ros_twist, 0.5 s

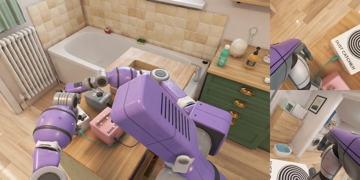R 715 -37 181, 38 39 -84, 59 60 54, 32, tips 16 14 108, 16 79 109, 7 43 74, -10 41 66. L 558 33 181, -2 -60 -80, -21 -78 59, 31, tips 16 -15 108, 16 -79 109, 6 -43 74, -10 -40 66. Base. Camera 72 311 886, 39 -60 -70, -85 -53 -2

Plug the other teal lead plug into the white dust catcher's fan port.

finished: true
